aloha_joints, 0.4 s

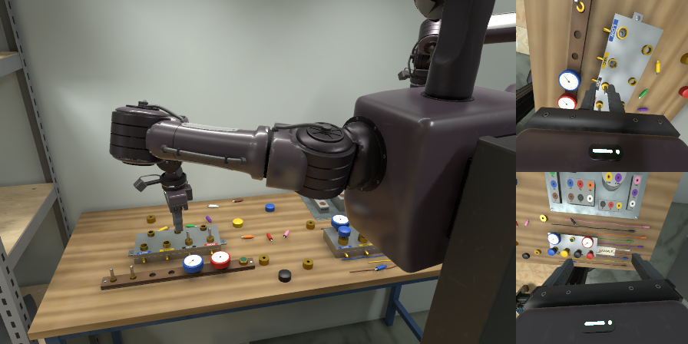R joints -12 133 26 117 -75 40 137, 405 -314 344, 0 0 -100, 0 -100 0, 110. L joints 102 62 -117 87 -74 6 25, 495 401 116, 0 0 -100, 100 0 0, 22. Torso joints 772. Base. Camera -369 511 673, 84 -34 -42, -38 -93 1
[1.784, 1.079, -2.047, 1.518, -1.284, 0.111, 0.431, 0.20, -0.211, 2.313, 0.446, 2.043, -1.315, 0.700, 2.389, 1.00, 0.772, 0.000, 0.000, 0.000]

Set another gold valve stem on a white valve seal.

[1.817, 1.272, -2.082, 1.436, -1.304, 0.105, 0.160, 0.20, -0.213, 2.314, 0.446, 2.041, -1.313, 0.699, 2.388, 1.00, 0.772, 0.000, 0.000, 0.000]
